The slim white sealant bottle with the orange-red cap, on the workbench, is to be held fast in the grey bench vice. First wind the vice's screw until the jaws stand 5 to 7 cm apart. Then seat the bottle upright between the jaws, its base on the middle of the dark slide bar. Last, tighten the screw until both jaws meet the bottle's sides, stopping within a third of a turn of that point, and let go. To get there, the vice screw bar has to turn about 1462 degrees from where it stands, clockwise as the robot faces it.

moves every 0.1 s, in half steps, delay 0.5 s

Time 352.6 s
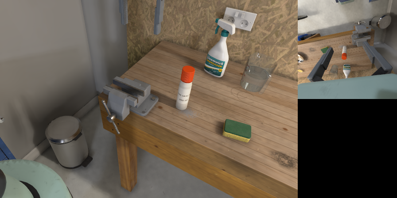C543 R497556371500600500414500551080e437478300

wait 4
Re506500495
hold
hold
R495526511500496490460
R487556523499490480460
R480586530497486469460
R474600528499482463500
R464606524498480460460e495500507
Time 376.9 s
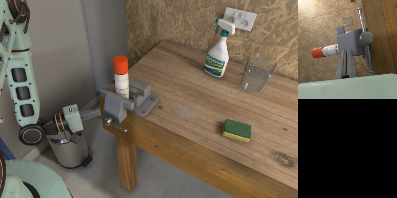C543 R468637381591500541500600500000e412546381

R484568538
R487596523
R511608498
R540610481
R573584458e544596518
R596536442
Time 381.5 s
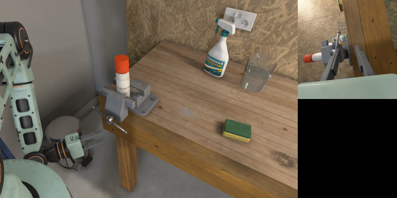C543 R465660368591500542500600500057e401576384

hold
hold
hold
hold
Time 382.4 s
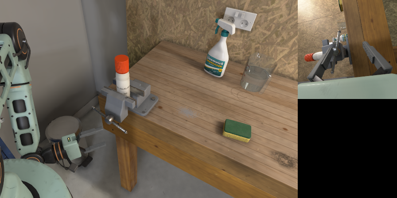C543 R465660369591500542500600500080e401576384

done
